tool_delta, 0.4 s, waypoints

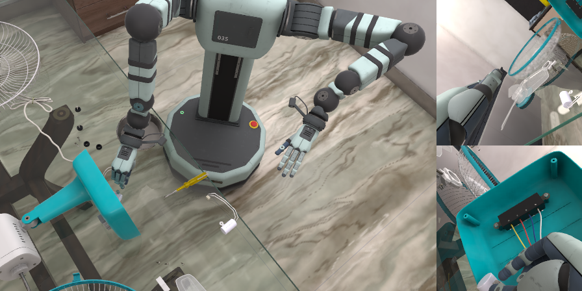R -168 1081 488, -11 91 -40, -28 -42 -86, 0, tips 13 32 105, 13 52 105, 6 37 63, -8 34 55. L 306 962 529, -19 92 -34, 45 39 80, 25, tips 47 -87 62, 23 -122 80, 4 -126 89, -15 -121 82. Camera 1133, 9 86 51, 99 -11 0

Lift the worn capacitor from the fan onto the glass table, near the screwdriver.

R496503502501500500503t500494500i500501500m500500500r500500500 L500500500500500500501t500500501i500500500m500497497r500500500
